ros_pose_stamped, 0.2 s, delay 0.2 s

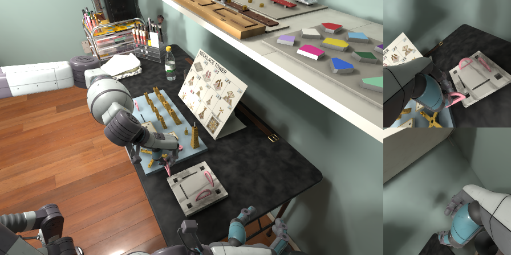R 648 -641 996, 90 30 -31, 32 -95 0, 45, tips 21 26 153, 30 91 154, 6 91 154. L 618 -245 856, 0 7 -100, -98 19 1, 0, tips 21 -47 153, 34 -67 154, 9 -68 154. Base. Camera 372 -719 1540, 44 57 -70, 78 -63 -2
right_pose: {position: {x: 0.6484, y: -0.6410, z: 0.9963}, orientation: {x: -0.797, y: -0.131, z: -0.581, w: 0.095}}
right_gripper: {position: 0.0448}
right_thumb: {thumb_x: 0.0214, thumb_y: 0.0258, thumb_z: 0.1532}
right_index: {index_x: 0.0297, index_y: 0.0908, index_z: 0.1544}
right_middle: {middle_x: 0.0059, middle_y: 0.0911, middle_z: 0.1544}
left_pose: {position: {x: 0.6175, y: -0.2450, z: 0.8560}, orientation: {x: -0.635, y: 0.772, z: 0.026, w: 0.023}}
left_gripper: {position: 0.0000}
left_thumb: {thumb_x: 0.0214, thumb_y: -0.0474, thumb_z: 0.1528}
left_index: {index_x: 0.0339, index_y: -0.0672, index_z: 0.1544}
left_middle: {middle_x: 0.0088, middle_y: -0.0681, middle_z: 0.1542}
base: {forward: 0.0000, left: 0.0000, turn_left: 0.000}

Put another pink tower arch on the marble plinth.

right_pose: {position: {x: 0.6483, y: -0.6409, z: 0.9967}, orientation: {x: -0.797, y: -0.132, z: -0.582, w: 0.096}}
right_gripper: {position: 0.0447}
right_thumb: {thumb_x: 0.0215, thumb_y: 0.0255, thumb_z: 0.1533}
right_index: {index_x: 0.0297, index_y: 0.0909, index_z: 0.1542}
right_middle: {middle_x: 0.0059, middle_y: 0.0907, middle_z: 0.1544}
left_pose: {position: {x: 0.6233, y: -0.3359, z: 0.8335}, orientation: {x: -0.633, y: 0.773, z: 0.023, w: 0.029}}
left_gripper: {position: 0.0001}
left_thumb: {thumb_x: 0.0233, thumb_y: -0.0621, thumb_z: 0.1478}
left_index: {index_x: 0.0318, index_y: -0.0603, index_z: 0.1521}
left_middle: {middle_x: 0.0083, middle_y: -0.0619, middle_z: 0.1518}
base: {forward: -0.0001, left: -0.0001, turn_left: 0.000}
